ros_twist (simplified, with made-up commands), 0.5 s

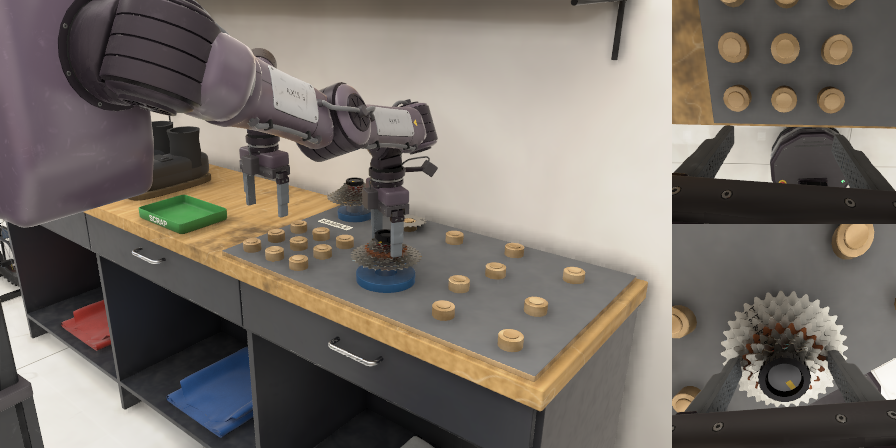R 645 -116 875, 0 -1 -100, -55 -84 0, 87. L 575 144 920, 0 1 -100, -13 -99 -1, 99. Base. Camera -320 -758 1355, 73 58 -36, 62 -79 -2

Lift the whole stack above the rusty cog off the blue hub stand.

right_twist: {linear: {x: -0.002, y: 0.000, z: 0.003}, angular: {x: 0.00, y: 0.00, z: 0.00}}
right_gripper: {position: 0.087}
left_twist: {linear: {x: 0.000, y: 0.000, z: 0.000}, angular: {x: 0.00, y: 0.00, z: 0.00}}
left_gripper: {position: 0.099}
cmd_vel: {linear: {x: 0.000, y: 0.000}, angular: {z: 0.000}}
